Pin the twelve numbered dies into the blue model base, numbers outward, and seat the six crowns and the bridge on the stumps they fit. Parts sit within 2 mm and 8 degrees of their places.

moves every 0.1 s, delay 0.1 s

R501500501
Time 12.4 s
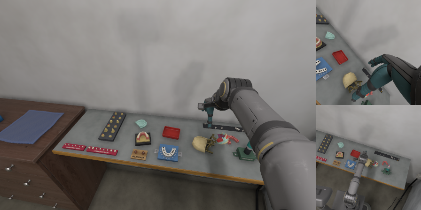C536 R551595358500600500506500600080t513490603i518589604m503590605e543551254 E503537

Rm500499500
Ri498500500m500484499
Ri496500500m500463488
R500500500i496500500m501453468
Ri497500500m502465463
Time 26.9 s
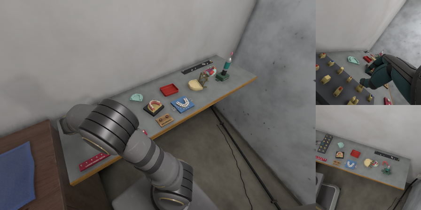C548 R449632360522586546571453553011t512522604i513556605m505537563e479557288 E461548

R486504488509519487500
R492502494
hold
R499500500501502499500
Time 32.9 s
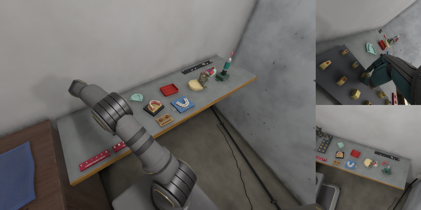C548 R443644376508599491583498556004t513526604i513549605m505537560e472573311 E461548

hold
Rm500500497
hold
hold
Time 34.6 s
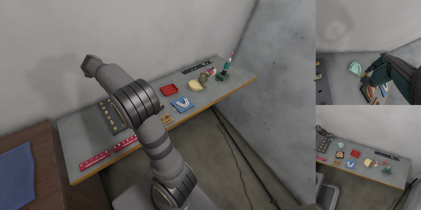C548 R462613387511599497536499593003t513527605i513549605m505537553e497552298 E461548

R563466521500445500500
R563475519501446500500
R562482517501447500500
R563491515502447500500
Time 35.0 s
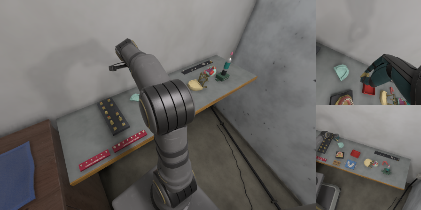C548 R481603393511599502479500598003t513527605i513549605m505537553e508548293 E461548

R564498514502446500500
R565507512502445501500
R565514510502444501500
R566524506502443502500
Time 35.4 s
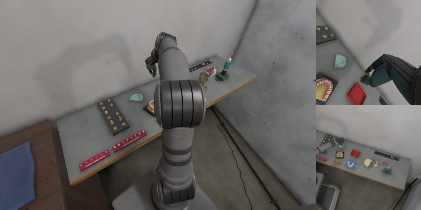C548 R498602397509599507437500577003t513527605i513549605m505537553e512549297 E461548

R567532503501443501500
R567542500501444501500
R567549498501445501500
R562555496500449501500
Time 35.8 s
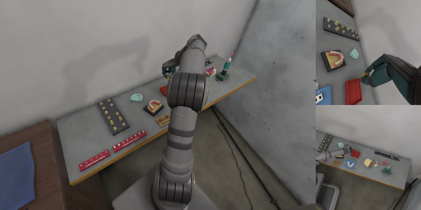C548 R516616401502599512402499522003t513527605i513549605m505537553e518564321 E461548

R557557495500454501500
R545553494500463501500
R533546495500472500500
R520534496500483500500
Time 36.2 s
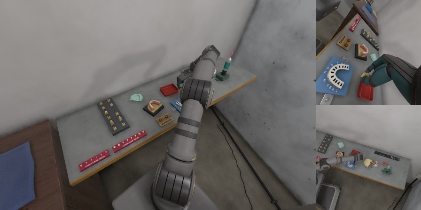C548 R531630400496599512402498479003t513527605i513549605m505537553e527578332 E461548

R510523498
hold
hold
hold
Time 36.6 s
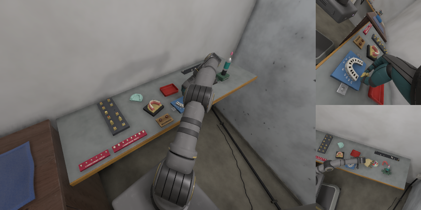C548 R536640399494599511407498465003t513527605i513549605m505537553e530586335 E461548

hold
hold
hold
R500500500
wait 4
R498500500
hold
hold
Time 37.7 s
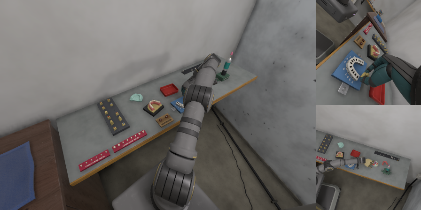C548 R536640399494599511407498465003t513527605i513549605m505537553e530586336 E461548

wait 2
R500500499
R500502499500499500500
R500504498
R500506499
R499507499500499500500t501509497i501493498m500501499
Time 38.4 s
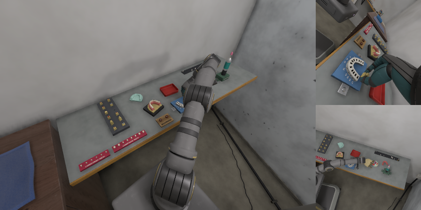C548 R536640399494599511407498464003t513527605i513549605m505537553e530585335 E461548

R499506500
R499505500
R500504500
R500504500
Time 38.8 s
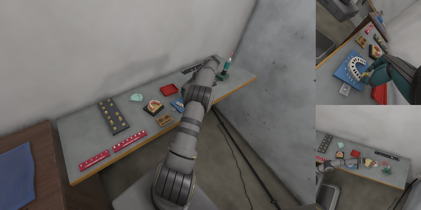C548 R536643398494599511407498463003t513528604i513550605m505538552e530586336 E461548

hold
hold
hold
R499500500
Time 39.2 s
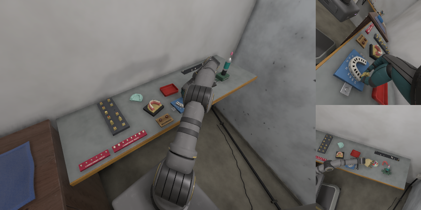C548 R536643398494599511407498463003t513528604i513550605m505538552e530586336 E461548

hold
hold
hold
hold
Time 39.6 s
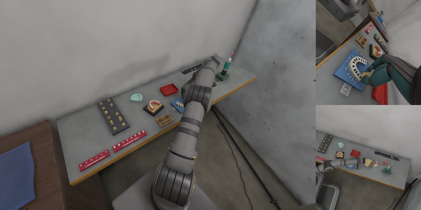C548 R536643398494599511407498463003t513528604i513550605m505538552e530586336 E461548

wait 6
R500499500
R500496500
R500495501
R500495501500499499500
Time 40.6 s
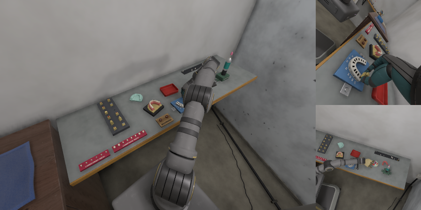C548 R536643398494599511407498463003t513528604i513550606m505538552e530586336 E461548

R501497501500498499500
hold
hold
R500502500
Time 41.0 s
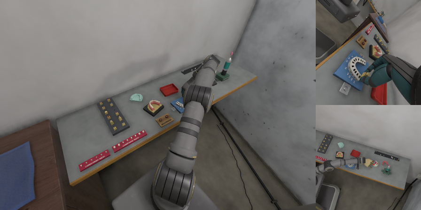C548 R536642398494599511408499462003t513528604i513550606m505538552e530586336 E461548

R499503500
hold
hold
R500501500
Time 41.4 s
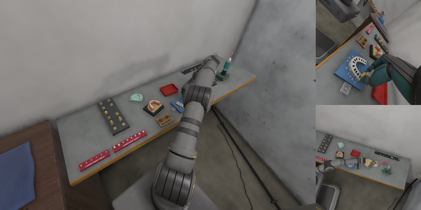C548 R536643398494599511408499462003t513528604i513550606m505538552e530587336 E461548

R500501500
R500503500
R500504500
hold
hold
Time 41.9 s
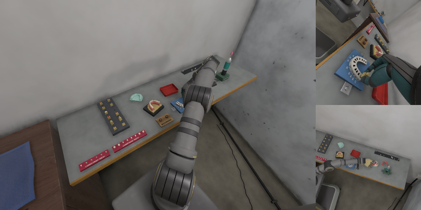C548 R536644398494599511408499462003t513528604i513550606m505538552e530587336 E461548

R499501500
hold
R499502500
R499504500
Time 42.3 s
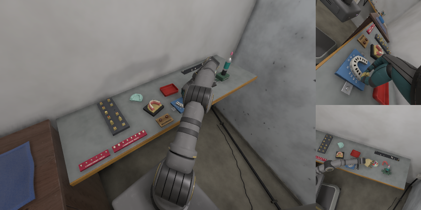C548 R536644398494599511408499462003t513528604i513550606m505538552e530587336 E461548

R500505500
R500505500
hold
hold
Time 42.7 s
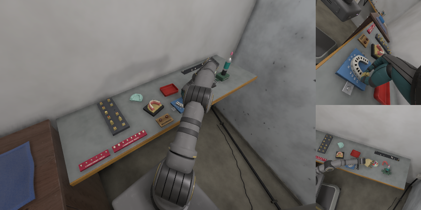C548 R536645398494599511408499462003t513528604i513550606m505538552e530587336 E461548

hold
Rt500505499i501494499
Rt500501500i500499500
Rt500499500i500501500
Rt500499500i500501500
Rt500498500i500502500
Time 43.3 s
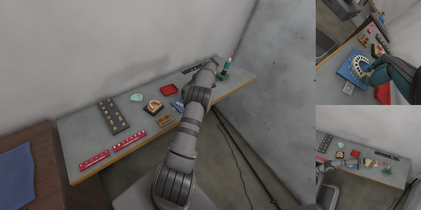C548 R536646398494599511408499462006t512526604i513552606m505538552e530587336 E461548

Rt501498500i500503500
Rt501496500i500504500
Rt500498500i499504500m500499504
Rt500498500i500502499m500499505
Rm500499507
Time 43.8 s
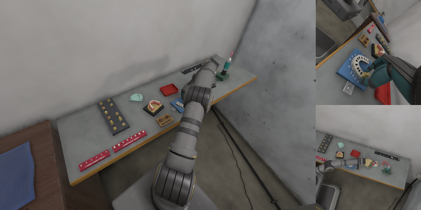C548 R536646398494599511408499462011t513523604i513556606m505538553e530587336 E461548

hold
Rm500501503
Rm500500502
Rm500500502
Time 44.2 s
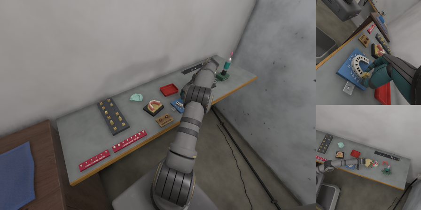C548 R536646398494599511408499462011t513522604i513556605m506537560e530587336 E461548

hold
Rm500500502
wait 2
R499497500
R499493500
R498486500500501500500
R496478500500503500500
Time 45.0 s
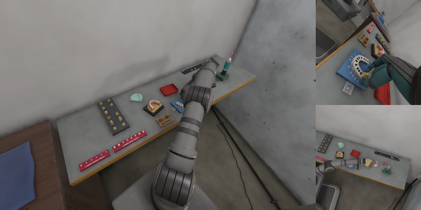C548 R536645398494599511408499462011t513522604i513556605m506537563e530587336 E461548

R488468500499508500500
R478458500499515500500
R464450500499525500500
R452445499499534500500
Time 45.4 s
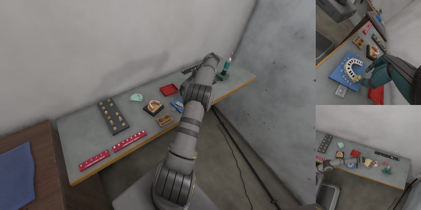C548 R534637399495599511405499468011t513522604i513556605m506537563e528582334 E461548

R443444497498542500500
R437446495498547500500
R434450493498550501500
R433456491498552501500
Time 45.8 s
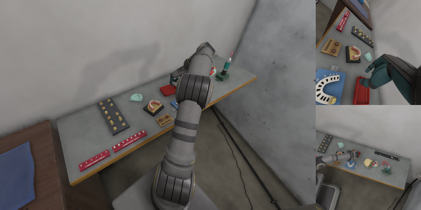C548 R518621398500599510400499506011t513522604i513556605m506537563e519565322 E461548

R432463489498553502500
R432470487498553502500
R434478485498554502500
R435485483499553502500
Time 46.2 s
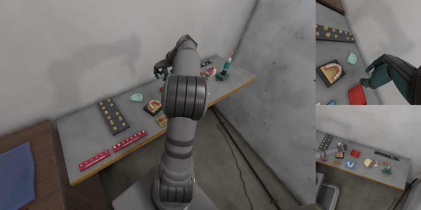C548 R498609395504600506418500557011t513522604i513556605m506537563e509553303 E461548

R437493481500552502500
R438499480501551502500
R439507479501550503500
R440513478501550503500
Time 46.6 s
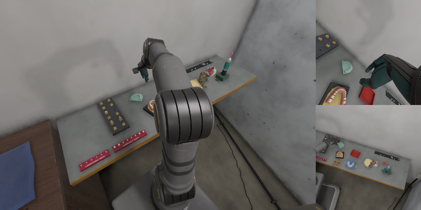C548 R484603386506600502460501592011t513522604i513556605m506537563e512547287 E461548

R441521476502552502500
R441528473502553502500
R442536471503554502500
R443543469503553502500
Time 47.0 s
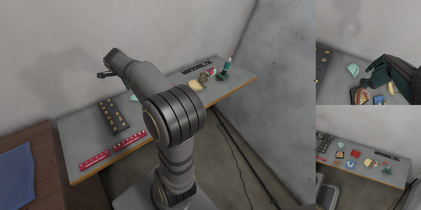C548 R466608379504600499512501599011t513522604i513556605m506537563e507547289 E461548

R446549468503551502500
R449553467503548501500
R457552470502541501500
R466547475502533500500
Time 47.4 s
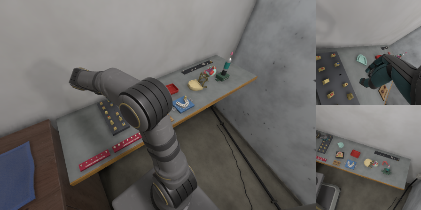C548 R449622369501600500561499579011t513522604i513556605m506537563e493553300 E461548

R477537483501523501500
R487526490
R494515495500507501500
hold
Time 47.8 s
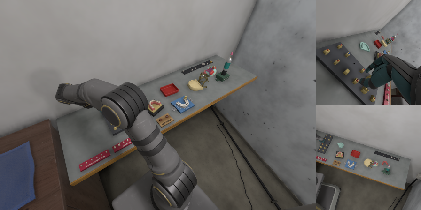C548 R440635362501600501582498558011t513522604i513556605m506537563e482562306 E461548

hold
R500500501500500500500
hold
hold
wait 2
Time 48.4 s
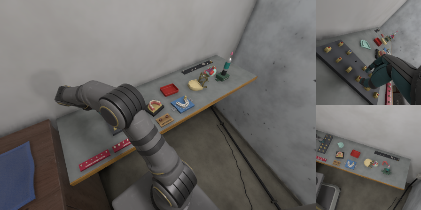C548 R439637362501600501583498556011t513522604i513556605m506537563e481562306 E461548

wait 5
R501503500
R501508500
R501515500
R501520500
R501520500
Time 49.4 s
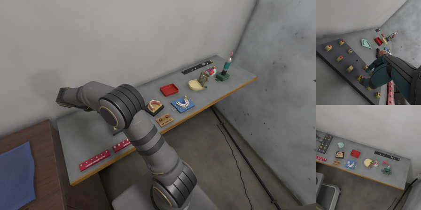C548 R439640362501600501583498556011t513522604i513556605m506537563e480563307 E461548

R501517500
R501511500
hold
hold
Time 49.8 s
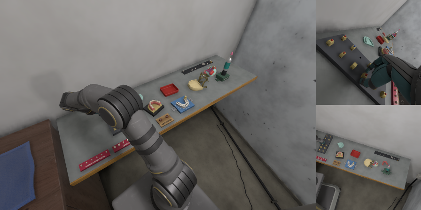C548 R439644362501600501583498556011t513522604i513556605m506537563e479564308 E461548

hold
Rt500502500i500499500
Rt500505500i500497500
hold
Rt500505500i500496500
Rt500504500i500496500
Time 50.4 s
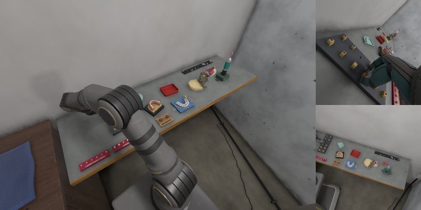C548 R439644362501600501583499556007t513525605i513554605m506537563e479564308 E461548

Rt500505500i500496500
Rt499500500i500496501
Rt500504498i500498499m500500499
Rt500508497i501494497m500500498
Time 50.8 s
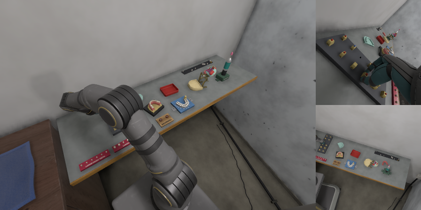C548 R439644362501600501583499556004t513527605i513551606m506537563e479564308 E461548

Rt501510497i501494497m500500497
hold
Ri501494498m500500497
hold
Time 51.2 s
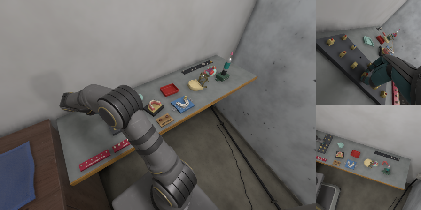C548 R439644362501600501583499556003t513528604i513551605m506537559e479564308 E461548

Rm500500497
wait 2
R500497501m500500497
R500493501
R500486501
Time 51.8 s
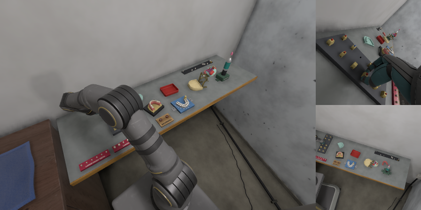C548 R439644362501600501583499556003t513528604i513551605m506537555e479564308 E461548

R502478502500499500500m500501498
R506468505500495500500
R513460509500489500500
R523451515500480500500
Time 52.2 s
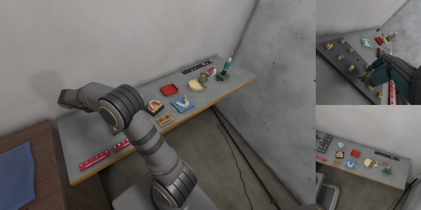C548 R439639362501600501582499557003t513529604i513551605m506538553e481563307 E461548

R533446522500472500500
R543442528500463500500
R551442532500457500500
R557445533500452500500
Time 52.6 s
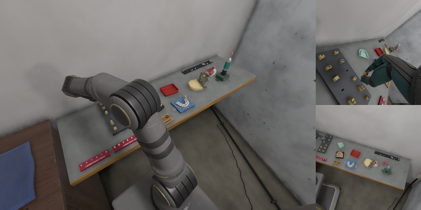C548 R447624368500600501566499575003t513529604i513551605m506538553e492554300 E461548

R561449533500450499500
R562456531500449499500
R561463529501449500500
R561471527501450500500
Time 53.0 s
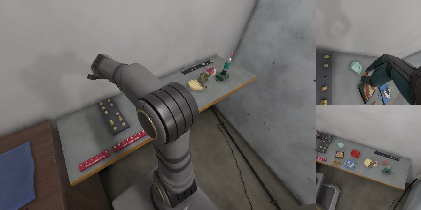C548 R465608377500600500521500598003t513529604i513551605m506538553e507547288 E461548

R560478525502451500500
R562485524502450500500
R564492523502448500500
R566500521502446501500
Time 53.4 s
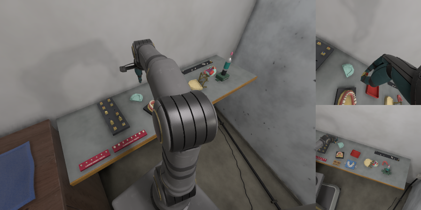C548 R483601385500600499470500596003t513529604i513551605m506538553e512547285 E461548

R568508519502444501500
R568517516502444502500
R570525514501444501500
R570535511501445501500
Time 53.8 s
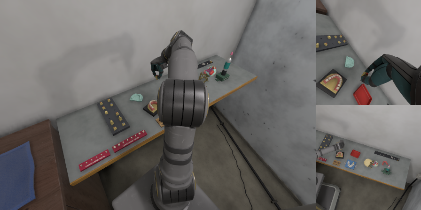C548 R504602390500600500424500565003t513529604i513551605m506538553e514550299 E461548

R570543508501446501500
R568550504500448501500
R564554502500452501500
R556554500500459500500
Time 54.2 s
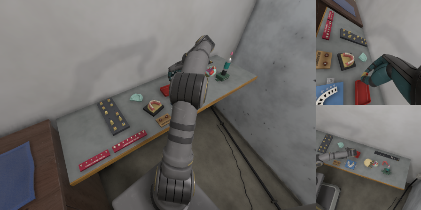C548 R520616396499600500401499514003t513529604i513551605m506538553e518566324 E461548

R544552499500467501500
R531546499500477500500
R517539499500486500500
R508530500
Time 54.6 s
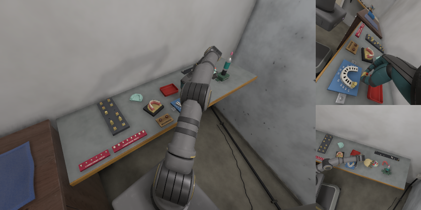C548 R535633396498600499403498475003t513529604i513551605m506538553e527584335 E461548

R502521500
R501513500
hold
hold
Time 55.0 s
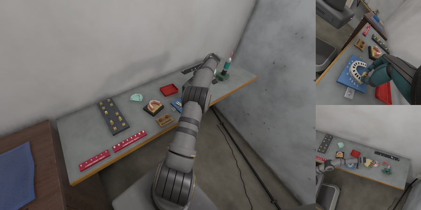C548 R537641396498600499405498469003t513529604i513551605m506538553e529588337 E461548

R499500500
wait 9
R499500500
hold
hold
hold
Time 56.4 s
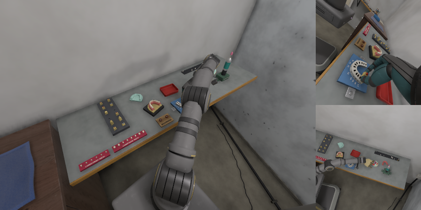C548 R537641396499600499405498469003t513529604i513551605m506538553e529588337 E461548

R499501500
R500503500
R499504501t500507498i501492498
R500504501
R499504501
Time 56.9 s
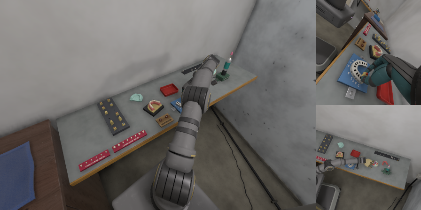C548 R537642396499600499405498469003t513529604i513551605m506538553e529588337 E461548

R499504501
R499504500
hold
R500502500
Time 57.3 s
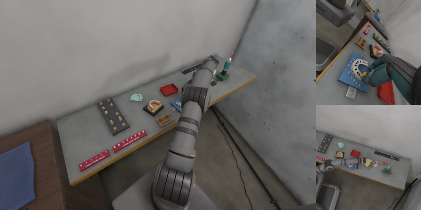C548 R537644396499600499405498469003t513529604i513551605m506538553e529589338 E461548

hold
R500501500
R500502500
R499504500
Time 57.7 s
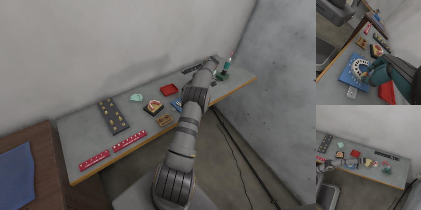C548 R537644396499600499405498469003t513529604i513551605m506538553e529589338 E461548

R499505500
R499505500
hold
hold
